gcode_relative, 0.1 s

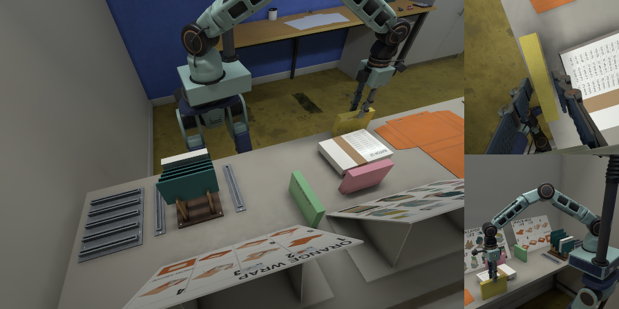R 351 513 118, 1 0 -100, 99 -13 1, 37. Base. Camera 842 -151 638, -66 17 -73, 34 94 -8

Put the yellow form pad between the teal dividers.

G91 G1 X0.0 Y0.1 Z-1.2
